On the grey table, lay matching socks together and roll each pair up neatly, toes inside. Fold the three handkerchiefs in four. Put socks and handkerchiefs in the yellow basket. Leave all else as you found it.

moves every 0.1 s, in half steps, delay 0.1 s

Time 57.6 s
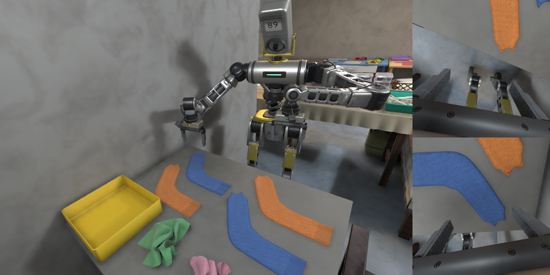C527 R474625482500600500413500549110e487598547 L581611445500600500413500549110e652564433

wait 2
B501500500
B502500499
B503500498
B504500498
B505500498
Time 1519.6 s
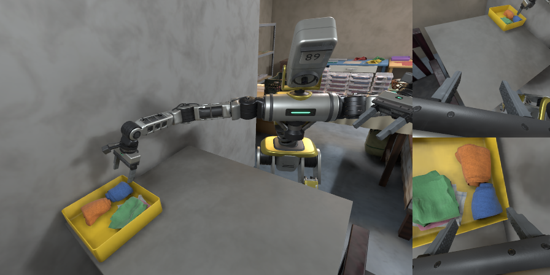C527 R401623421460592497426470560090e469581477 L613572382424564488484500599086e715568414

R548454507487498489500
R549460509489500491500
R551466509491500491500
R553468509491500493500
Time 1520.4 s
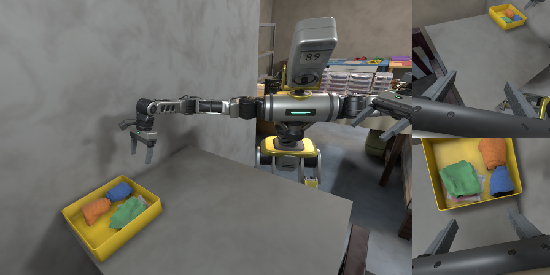C527 R424606425472594482423489562090e471577495 L613572382425565488484500599090e715567414

R567480515491498493500e512502543
R569484513491498491500
R567490513493500491500
R553494511494500495500
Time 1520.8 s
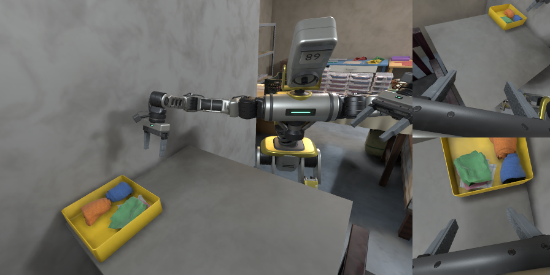C527 R439603428477594475422497562090e474577504 L613572382425565488484500599090e715567414

R533496507496500498500
R516500502
hold
R500500500500500498500
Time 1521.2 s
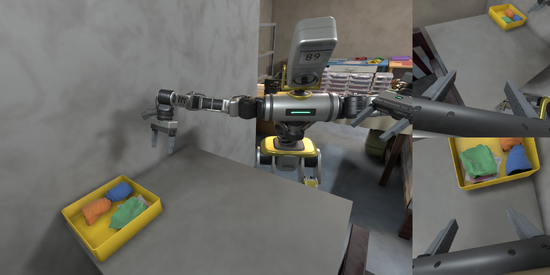C527 R445602429478594473422500563090e476577508 L613572382425565488484500599090e715567414

hold
hold
hold
hold
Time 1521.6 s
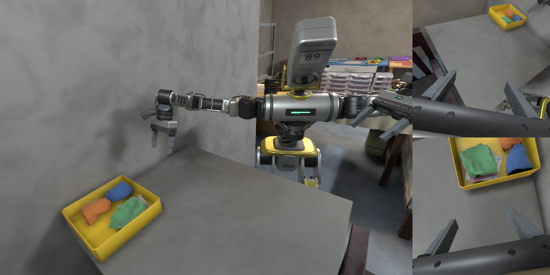C527 R445602429479594474422500563090e476577508 L613572382425565488484500599090e715567414

hold
hold
hold
hold
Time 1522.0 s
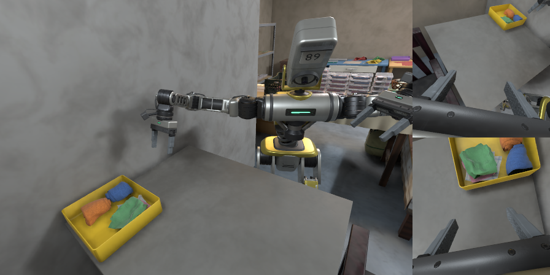C527 R445602429479594474422500563090e476577508 L613572382425565488484500599090e715567414

hold
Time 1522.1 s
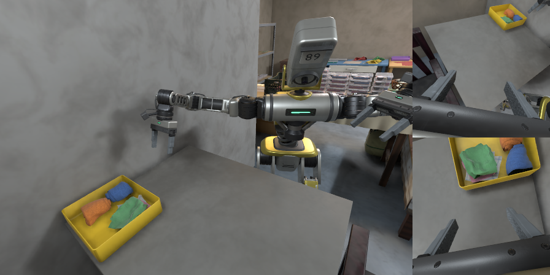C527 R445602429479594474422500563090e476577508 L613572382425565488484500599090e715567414

hold
hold
hold
hold
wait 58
done
